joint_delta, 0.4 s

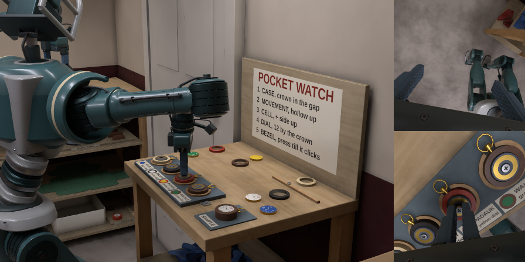R joints 112 65 -121 130 -90 76 -69, 340 -251 47, 0 0 -100, -74 -67 0, 10. L joints 13 116 23 125 -48 102 -138, 264 322 289, 0 0 -100, 0 -100 0, 110. Torso joints 367. Base. Camera -551 -1231 564, 67 69 -29, 72 -70 -1

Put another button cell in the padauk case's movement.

R489497496497488490503490
